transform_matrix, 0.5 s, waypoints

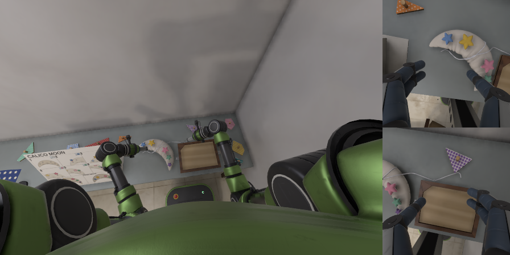R 450 -90 179, 32 11 -94, 26 -96 -3, 79, tips 0 -49 146, 12 48 147, -12 48 147. L 410 280 164, 26 0 -97, 9 -100 2, 80, tips 0 49 146, 12 -48 147, -12 -48 147. Base. Head -8 62. Camera 96 -9 993, 46 -7 -88, -14 -99 0
right matrix: 0.910 0.262 0.322 0.450 0.238 -0.965 0.113 -0.090 0.340 -0.026 -0.940 0.179; gripper: 0.079; thumb: 0.000 -0.049 0.146; index: 0.012 0.048 0.147; middle: -0.012 0.048 0.147
left matrix: 0.963 0.088 0.256 0.410 0.090 -0.996 0.003 0.280 0.255 0.020 -0.967 0.164; gripper: 0.080; thumb: 0.000 0.049 0.146; index: 0.012 -0.048 0.147; middle: -0.012 -0.048 0.147
base: 0.000 0.000 0.000
head: -0.139 1.082

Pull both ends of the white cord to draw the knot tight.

done
